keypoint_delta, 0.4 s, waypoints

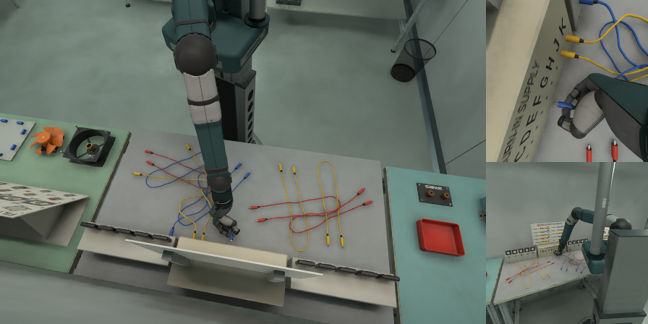R -44 903 155, 57 50 -65, -62 78 5, 0, tips 17 35 105, 19 55 109, 6 45 63. Base. Camera 943, -1 90 44, 100 1 0

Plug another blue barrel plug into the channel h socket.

R501500499495500496496500497t503514493i503485489m500500500 B500500500
